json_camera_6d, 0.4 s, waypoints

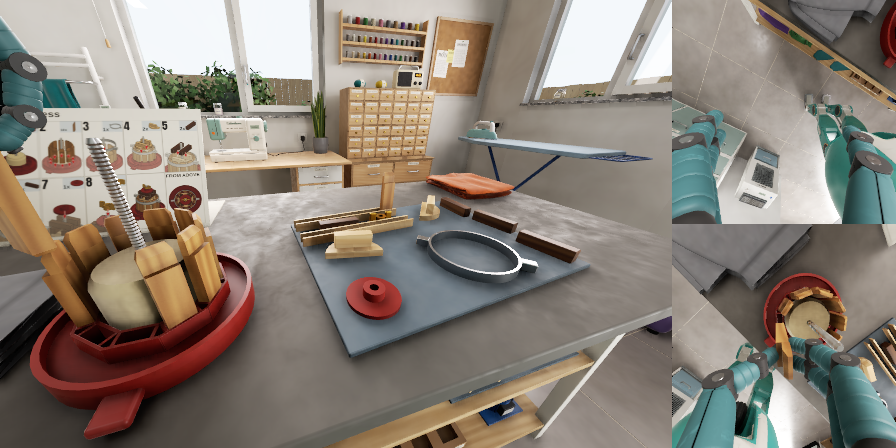R -253 -63 151, 1 88 48, 33 -46 83, 8, tips 0 -14 144, 12 11 146, -12 11 146. L -402 2 -257, 0 90 44, 74 -29 61, 126, tips 0 75 145, 12 -74 147, -12 -74 147. Base. Head -42 26. Camera 1071, 0 -90 -44
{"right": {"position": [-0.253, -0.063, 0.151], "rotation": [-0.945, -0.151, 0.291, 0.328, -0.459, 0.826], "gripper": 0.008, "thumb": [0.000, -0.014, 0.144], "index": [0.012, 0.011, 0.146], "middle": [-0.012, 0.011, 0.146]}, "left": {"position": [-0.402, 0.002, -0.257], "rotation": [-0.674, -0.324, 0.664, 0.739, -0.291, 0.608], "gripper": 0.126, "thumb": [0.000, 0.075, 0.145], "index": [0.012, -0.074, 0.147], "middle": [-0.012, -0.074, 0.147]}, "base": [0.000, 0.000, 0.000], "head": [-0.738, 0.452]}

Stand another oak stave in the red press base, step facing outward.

{"right": {"position": [-0.253, -0.001, 0.182], "rotation": [-0.945, -0.142, 0.296, 0.327, -0.474, 0.817], "gripper": 0.000, "thumb": [0.000, 0.005, 0.135], "index": [0.012, -0.004, 0.139], "middle": [-0.012, -0.004, 0.140]}, "left": {"position": [-0.402, 0.002, -0.257], "rotation": [-0.674, -0.324, 0.664, 0.739, -0.290, 0.608], "gripper": 0.126, "thumb": [0.000, 0.075, 0.145], "index": [0.012, -0.074, 0.147], "middle": [-0.012, -0.074, 0.147]}, "base": [0.000, 0.000, 0.000], "head": [-0.737, 0.452]}
